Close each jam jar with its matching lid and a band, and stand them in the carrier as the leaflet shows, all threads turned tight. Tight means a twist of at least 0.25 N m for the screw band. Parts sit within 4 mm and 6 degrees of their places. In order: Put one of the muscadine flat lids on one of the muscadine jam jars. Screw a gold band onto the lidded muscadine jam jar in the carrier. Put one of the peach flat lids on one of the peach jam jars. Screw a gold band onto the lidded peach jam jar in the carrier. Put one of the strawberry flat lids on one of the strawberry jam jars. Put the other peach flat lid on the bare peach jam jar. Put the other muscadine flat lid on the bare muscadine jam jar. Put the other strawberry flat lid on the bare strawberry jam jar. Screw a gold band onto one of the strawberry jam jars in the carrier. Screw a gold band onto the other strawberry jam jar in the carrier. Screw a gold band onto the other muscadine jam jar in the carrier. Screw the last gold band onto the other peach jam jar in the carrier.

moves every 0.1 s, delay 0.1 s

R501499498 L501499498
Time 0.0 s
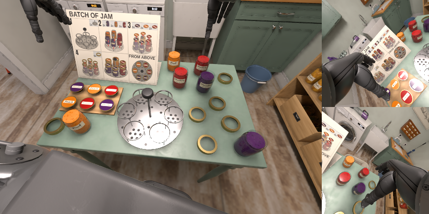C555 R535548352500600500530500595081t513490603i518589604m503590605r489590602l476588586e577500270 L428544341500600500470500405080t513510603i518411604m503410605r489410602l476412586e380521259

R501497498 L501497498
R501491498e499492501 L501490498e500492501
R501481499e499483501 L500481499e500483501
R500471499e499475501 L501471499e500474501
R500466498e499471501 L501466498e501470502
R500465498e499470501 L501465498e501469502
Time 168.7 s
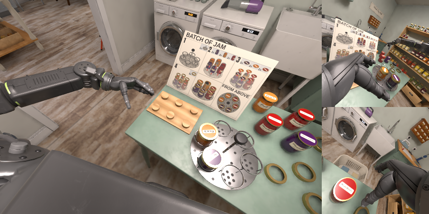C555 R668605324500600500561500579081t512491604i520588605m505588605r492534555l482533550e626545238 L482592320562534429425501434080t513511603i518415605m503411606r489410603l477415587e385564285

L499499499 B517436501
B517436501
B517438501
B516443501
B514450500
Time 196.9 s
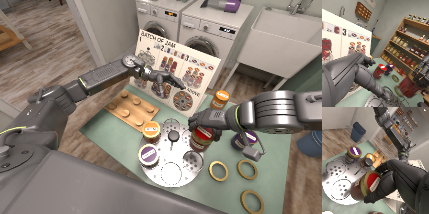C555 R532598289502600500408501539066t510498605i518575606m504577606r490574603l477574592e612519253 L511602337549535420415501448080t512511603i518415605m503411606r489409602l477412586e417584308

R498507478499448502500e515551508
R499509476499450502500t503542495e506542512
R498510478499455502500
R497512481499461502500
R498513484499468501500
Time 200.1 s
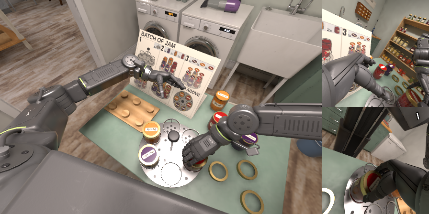C555 R530621278497600501411497454066t512498605i518575606m503577606r490574603l477574592e613547262 L511602337549535420415501448080t512511603i518415605m503411606r489409602l477412586e417584308

R500507499
hold
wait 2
R500502499t500522501i499488500m501492499r500496500
R500501499500499500500t500501500i500500501m500500501r500500501
Rt500499500i500501500m500501500r500501500l500501500
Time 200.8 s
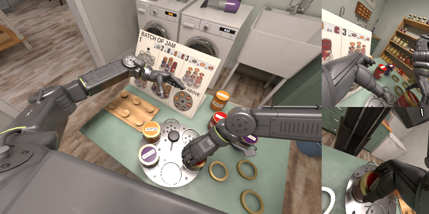C555 R530623278497600501411497454066t512498605i518576606m503577606r490574603l477574592e612549263 L511602337549535420415501448080t512511603i518415605m503411606r489409602l477412586e417584308

R500501499500500500500t500499500i500501500m500502500r500502500l500502500
Rt500499501i500502500m500502500r500502500l500503499
Rt500499500i500502500m500503500r500503500l500503499
Rt500495499i500510499m500510500r500512500l500507497
R500498498t500495498m500509499r500511499l500512494e499496501
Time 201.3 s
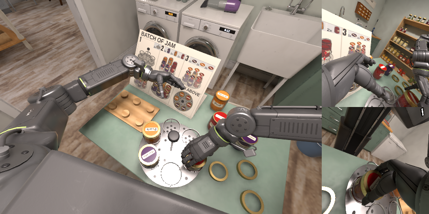C555 R530623278497600501411497454075t513493604i518579606m503581606r489577603l477576591e612549263 L511602337549535420415501448080t512511603i518415605m503411606r489409602l477412586e417584308

R500489498t500495498i499508498r500510499l500510495
R503478498500499499500t500498499r500505499
R515467496500493499500
R530462494500486499500m501501500
R549469490500478499500e520488466
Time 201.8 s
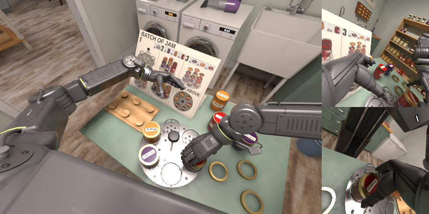C555 R533617277497600501412498452081t513489603i517587605m503589605r489590602l477587586e613546262 L511602337549535420415501448080t512511603i518415605m503411606r489409602l477412586e417584308

R562483488500473499500e521493463
R558511488500473499500
R546536490500477498500
R529553493499482498500
R517556496499488498500e494524513
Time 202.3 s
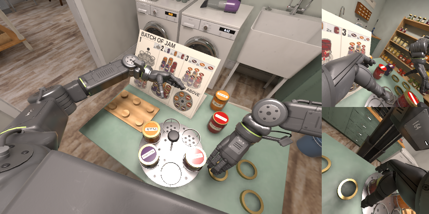C555 R552617274498600501431499427081t513489603i517587605m504590606r489590602l477587586e620545251 L511602337549535420415501448080t512511603i518415605m503411606r489409602l477412586e417584308

R508548497499492498500
R503537498500495498500
R501523498
hold
hold
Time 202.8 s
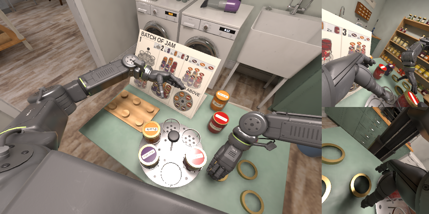C555 R555633273499600500439500421081t513489603i517587605m504590606r489590602l477587586e618552255 L511602337549535420415501448080t512511603i518415605m503411606r489409602l477412586e417584308

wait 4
R500500499
hold
hold
R502505497t500502501i501500500m500498500r500498500l499500500
R503511495
R505519493500499500500
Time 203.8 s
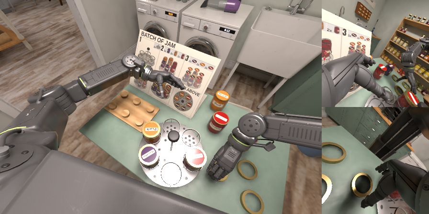C555 R555634273500600500439500421081t512490603i518587605m504589606r489589602l477586587e618553255 L511602337549535420415501448080t512511603i518415605m503411606r489409602l477412586e417584308

R505524493i500501500
R504525494
R503524496
R502519497
R501515498
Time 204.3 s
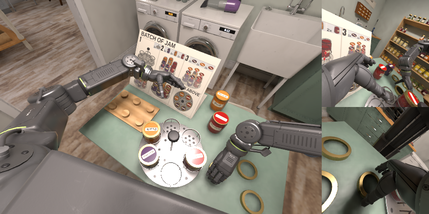C555 R557643271500600500439500421081t512491604i518587605m504588606r489588602l476585587e617557255 L511602337549535420415501448080t512511603i518415605m503411606r489409602l477412586e417584308

hold
hold
hold
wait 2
Rt500507501i500495501m500496500r500495500l500495502
hold
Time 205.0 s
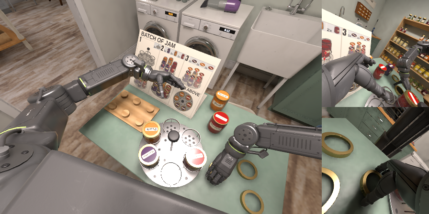C555 R557646271500600500439500420081t512491604i518587605m504588606r489588602l476585587e617560255 L511602337549535420415501448080t512511603i518415605m503411606r489409602l477412586e417584308

Rt500507500i500495500m500496499l500495502
Rt500504500i500496500m500496500r500495500l500494502
Rt500504500m500495500r500495500l500495501
Rt500501500i500501500m500494500r500495500l500495500
Ri500501500m499500500r500496500l499500499
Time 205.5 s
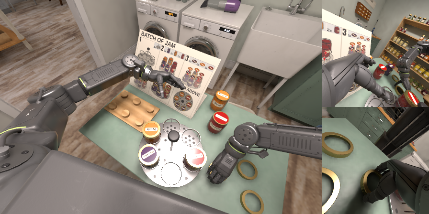C555 R557646271500600500439500421070t513499604i518581605m504582605r490580602l477572592e617560255 L511602337549535420415501448080t512511603i518415605m503411606r489409602l477412586e417584308

Rt500508501i500497500m500499500l499507498
Rt500517501i500492501m500498500
Rt500521500i499490501m500495500r500498500
Rm500494500r500497500
Ri499490501m500493500
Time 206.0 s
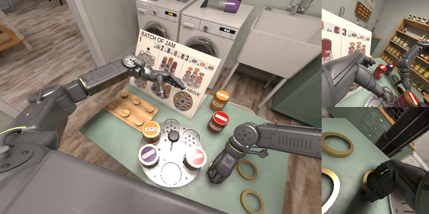C555 R557646271500600500439500421068t513501605i518581605m503582605r489578602l477576591e617560255 L511602337549535420415501448080t512511603i518415605m503411606r489409602l477412586e417584308

R500495499e499494503
R500486499r501496500e501491500
R500471501500498500500e502484499
R499457503500495500500e504477497
R500445511500491500500e501471502
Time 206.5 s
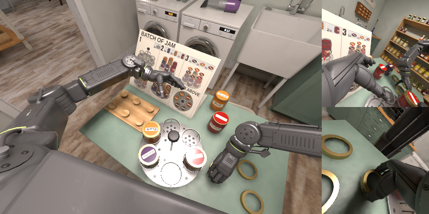C555 R557643271500600500440500420067t513502605i518580605m503582605r489577602l477577591e617557255 L511602337549535420415501448080t512511603i518415605m503411606r489409602l477412586e417584308

R501438522500486499500e495468510
R503440537500484499500t498518499e485461523
R504448552499484499500e474457535
R505460565e466459541
R505472573499497500500e462472543
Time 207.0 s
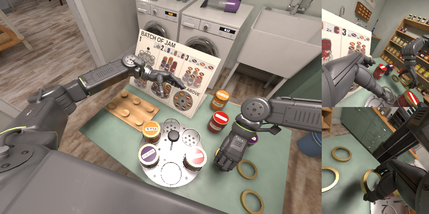C555 R558622281500600500453501412067t512501605i518580606m503582605r489577602l477577591e615544259 L511601337549535420415501448080t512511603i518415605m503411606r489409602l477412586e417584308

R506482576500506500500e464485538
R506489575501515500500e467497534
R506494569501522500500e472503527
R505497560502525500500e477507522
R504498548502524499500e483509516
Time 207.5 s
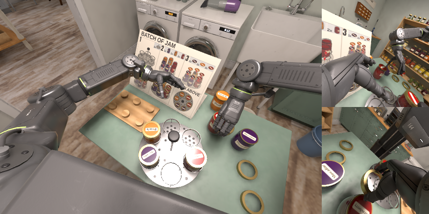C556 R560614308500600499447499415067t512501604i518580606m503581605r489577602l477577591e602538273 L511602337549535420415501448080t512511603i518415605m503411606r489409602l477412586e417584308

R503499536502521499500e489511511
R502499523501516499500
R502500512
Rt501518500m501494500r500496500
hold
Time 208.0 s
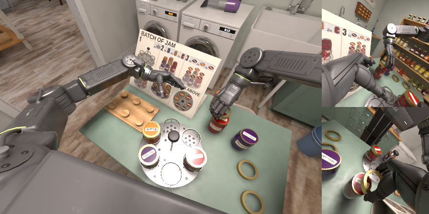C556 R561614322501600499427500432067t512501604i518580606m503581605r489577602l477577591e598540277 L511601337549535420415501448080t512511603i518415605m503411606r489409602l477412586e417584308

hold
R500499499501500500500
hold
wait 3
R503503496497500503500e493497505
R506506494495500506500e487492509
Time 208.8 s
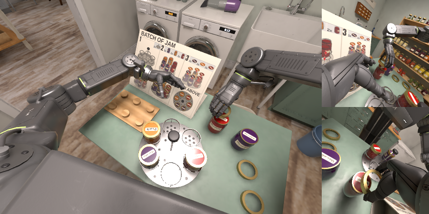C556 R561614323501600500426501433067t513501605i518580606m503581605r489577602l477577591e598541277 L511601337549535420415501448080t512511603i518415605m503411606r489409602l477412586e417584308

R510509491493500508500e480487513
R511512490494501508500e483490510
R510512491e488497509
R507513494498500503500
R504511496499500501500
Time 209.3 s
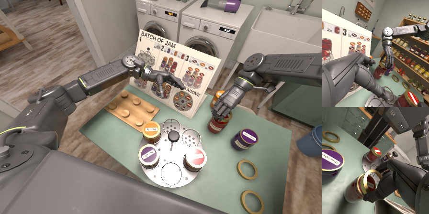C556 R564617320492599493426489433067t513501605i518580606m503581605r489577602l477577591e594537279 L511602337549535420415501448080t512511603i518415605m503411606r489409602l477412586e417584308

R502509498
R499506497t499518500
R497503497
hold
R498500497e502504499
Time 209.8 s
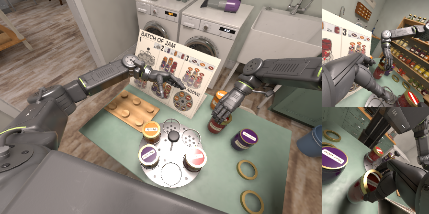C556 R565621319491599492426488433067t512501605i518580606m503581605r489577602l477577591e593539280 L511602337549535420415501448080t512511603i518415605m503411606r489409602l477412586e417584308

R499501497502500497500e504503498
R499503497505500495500e508502495
R498505497507500493500
R498506498507500493500e506500496
R499504498505500495500
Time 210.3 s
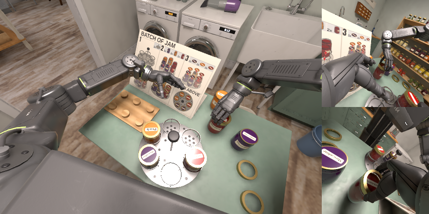C556 R564622319495600495426493433067t512501605i518580606m503581605r489577602l477577591e595539279 L511602337549535420415501448080t512511603i518415605m503411606r489409602l477412586e416584308

hold
hold
hold
hold
hold
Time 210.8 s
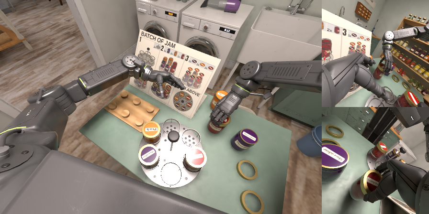C556 R564623319500600500426500433067t512501605i518580606m504581605r489577602l477577591e596539278 L511602337549535420415501448080t512511603i518415605m503411606r489409602l477412586e417584308

R500502499t501531497i499485501m500491500r501495500
R500505499500502500500t502545491i499477500m500487500r501493500e503510499
R499505498500515500500t502546490i499476499e515513490
R499505498500531500500t503546489i499475499m500486499r501492500l500499500e529517478
R499505497500549500500e543522463
R499505497500562500500e549524452
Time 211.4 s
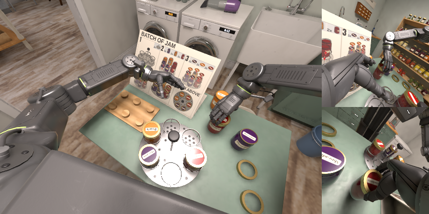C555 R564624319500600500416500446066t513502605i518579606m504581605r489576602l477576591e600541276 L511602337549535420415501448080t512511603i518415605m503411606r489409602l477412586e417584308

R499504497500570500500t502546489e548522446
R499504498500574500500e539511450
R498504499500573500500e527494460
R497504500501571500500e508467482
R497503500501559501500e490450503
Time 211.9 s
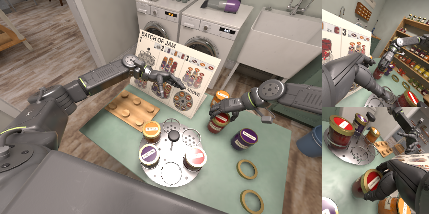C555 R564624319502600499406502533066t513503605i518580606m503581605r489577602l477573592e616545259 L511602338549535420415501448080t512511603i518415605m503411606r489409602l477412586e417584309

R499503499501544502500e482452513
R499503498500531502500e486467510
R498503498499524502500e496492503
R498503498499521501500
R499502499500521501500
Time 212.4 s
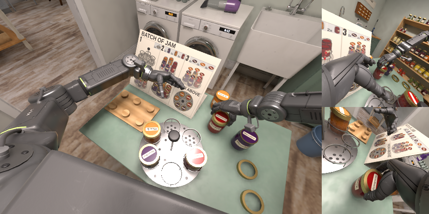C555 R563624319500600499437501578066t512503605i518580606m503581605r488576602l477574592e614532258 L511602337549535420415501448080t512511603i518415605m503411606r489409602l477412586e417584308

R500502499501521500500
R500503500500531499500e516546483
R500503501500547499500
R500502501500562499500
R501502502501571499500e488536521
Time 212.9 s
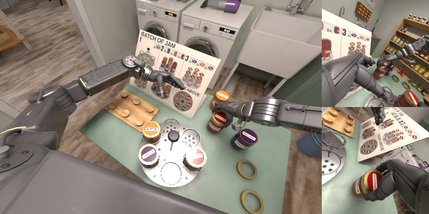C555 R562625319500600498469502595066t512503605i518580606m503581605r488577602l477574592e619544253 L511602337549535420415501448080t512511603i518415605m503411606r489409602l477412586e417584308

R501502503501575500500i498474499m501484500r503491500e476517539
R501502502501576500500e463496554
R500502502501572499500e450472562
R501502501500567498500e441455562
R502501501500551498500e445455549
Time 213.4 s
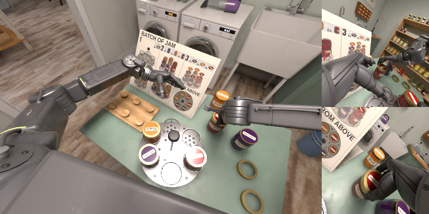C555 R562624320498600499559502580066t512503605i518580606m504581605r490577602l477575592e611550265 L511602337549535420415501448080t512511603i518415605m503411606r489409602l477412586e417584309

R503501500500533498500
hold
hold
hold
hold
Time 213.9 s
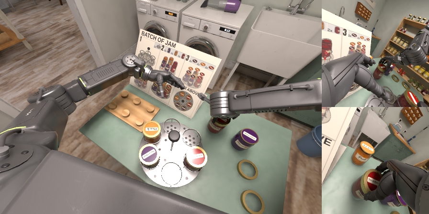C555 R562624321500600500584500554066t512502605i518580606m504581605r490577602l477575592e598538277 L511601337549535420415501448080t512511603i518415605m503411606r489409602l477412586e417584308

hold
R501500498e497497502
R501498498e496493502
R501493498e493484502
R500487498500498500500e490475501
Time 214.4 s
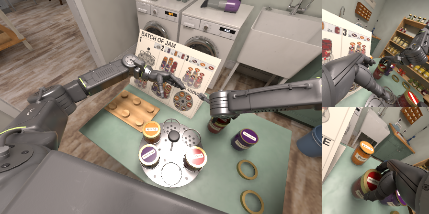C556 R562624320500600500584500554066t513502605i518580606m504581605r490576602l477575592e597537277 L511602337549535420415501448080t512511603i518415605m503411606r489409602l477412586e417584308

R497482497500489500500e492469497
R493479496500479500500e497469492
R489480495500467500500e508478486
R487480494500459500500e518487480
R485480493500452500500e532501472
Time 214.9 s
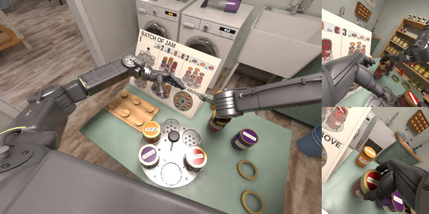C556 R560618319500600500567500575066t513503605i518580606m504581605r490577602l477575592e597527274 L511601337549535420415501448080t512511603i518415605m503411606r489409602l477412586e417584308

R483481492500448500500e543516465
R482481492500446500500e548528460
R483482492501445500500e541527461
R484482493501445501500
R484482493501444501500e522505470
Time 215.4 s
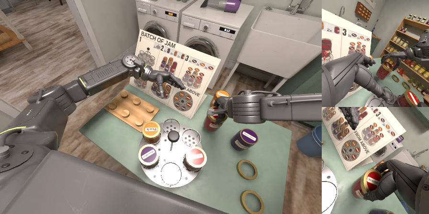C555 R553612317500600498503502600066t513503605i518580606m504581605r490577602l477575592e611533261 L511602337549535420415501448080t512511603i518415605m503411606r489409602l477412586e416584308

R483482493501444501500e513497478
R482482493501444501500e509498484
R482483493501444501500e504497492
R482482494501445502500e499496499
R481482495501445502500
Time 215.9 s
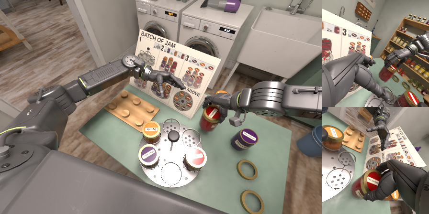C555 R547607314502600498435503576066t513503605i518580606m504581605r489577602l477575592e615532255 L511602337549535420415501448080t512511603i518415605m503411606r489409602l477412586e416584308

R480482495501445503500 L500500498
R480482495501445503500 L504505494
R480482494500444503500 L510510488
R480482493500444503500e485522527 L519517478
R480483492499444502500e479518532 L527521468
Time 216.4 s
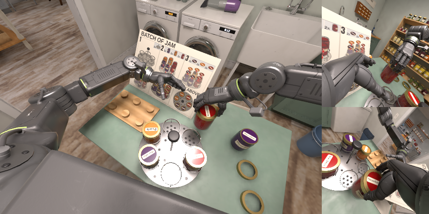C556 R541601313502600499403502522066t513503605i518580606m504581605r490577602l477575592e614537259 L513603335549535420415501448080t512511603i518415605m503411606r489409602l477412586e417585308

R481484492499448502500e475511533 L532519458500499500500
R482485492499452502500e473505532 L533514452
R485487493499459502500e474501528 L531508451
R488488494500466501500e476499524 L528503454
R491491495500474501500e480500519 L522500463
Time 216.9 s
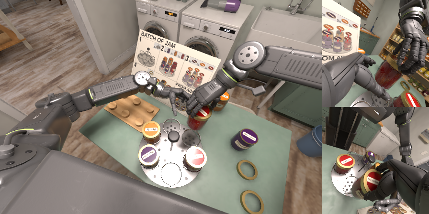C556 R534597310500600499409500459066t513503605i518580606m504581605r490577602l477575592e606541270 L524610320550535420415500447080t512511603i518415605m503411606r489410602l477412586e419589305

R493493496500480500500e484499514 L517499471
L510499482499500500500
hold
L502499495
R500498499500499500500
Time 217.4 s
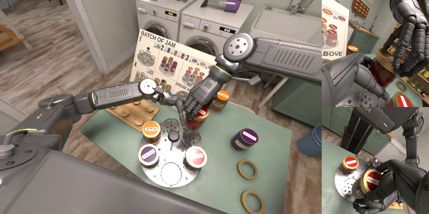C556 R532594310500600499420500440066t513503605i518580606m504581605r490577602l477575592e601540275 L530609312550534420415500447080t512511603i518415605m503411606r489410602l477412586e420590305

hold
hold
Lt500498501i500499500m500501500r500503500l500501501
L500499499501500499500t500495501i500498499m500504499r500506500l500503502
hold
L500499499500500500500t500495501m500504500r500506500l500503502
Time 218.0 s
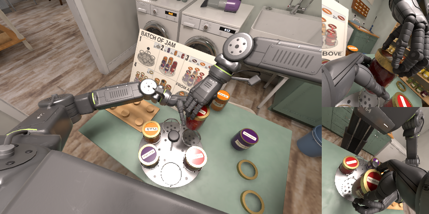C556 R532594310500600499420500440066t513503605i518580606m504581605r490577602l477575592e600540275 L530609311550534420415500447080t512508604i518414605m503413605r489414602l477414587e420591305

R500499498 Li500499500m500505500r500506500l500503502
Lm500506500r500506500l500504502
Lt500503500m500505500r500506500l500504502
R499499498501503500500 Lm500505500r500506500l500504502
R499499498501515500500 Lm500505500r500506500l500504502
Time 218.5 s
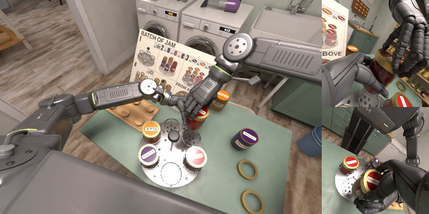C556 R532595310500600499420500440066t513503605i518580606m504581605r490577602l477575592e600540275 L530609311550534420415500447077t512506604i518412605m503420605r489421602l477419589e420590305

R499499498501531500500 Lm500505500r500501500l500504502
R500498498500548500500e525489474 Lt500492502i500504501m500502500r500499500l500501500
R500498497500561500500 Lt501473503i500514503m500506500l500499500
R500498497500569500500e522464466 Lt502456499i499522503m500512499r500503501
R499498497501571500500 Lt502456496i499522502m500516498r501508501
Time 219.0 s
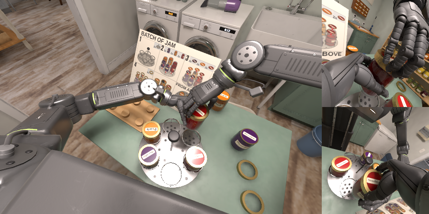C556 R532596309501600499403501476066t512503605i518580606m504581605r489577602l477575592e606538269 L530609311550534420415500447070t512502606i517417606m503421605r489421602l477424591e420591305

R497497498501566501500e492435479 Li499522501m500519497r501510500
R497497497501558501500e481435487
R497497496500552501500e483458494
R498498496500555501500e494490500 Lt501459495r501509500l500501500
R498498498500562501500e496509510
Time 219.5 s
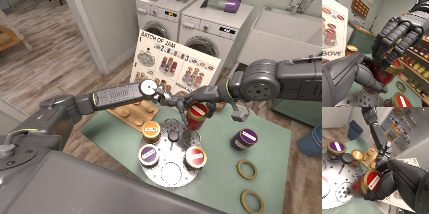C555 R531596310501600499417501556066t512503605i518580606m504582605r489577602l477575592e606518261 L530610311550534420415500447064t514498606i516421607m503421605r489422602l477422591e420591305

R499498500502570500500
R498497502502574500500e471505534
R497497502502575500500t503543490m499483499r502490501e451488539 Lt499458495i501519501
R496497502502574500500e428465537
R498498501501574499500e413453530 Lt497458495m501517498
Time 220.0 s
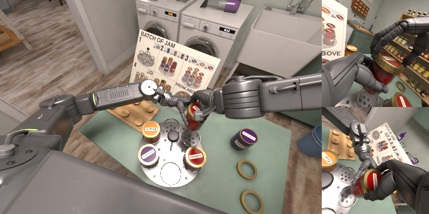C555 R530596310499600498489502599066t512503605i518581605m504582605r489577602l477575592e600520268 L530610311549534420415500447064t515498606i517421607m503422605r489423602l477423591e420591305

R499498501501573498500r502492500e404449520
R501498500501570497500e408457511
R502497500501564498500e425473507
R502497500501552498500
R502497499501539499500e475504508
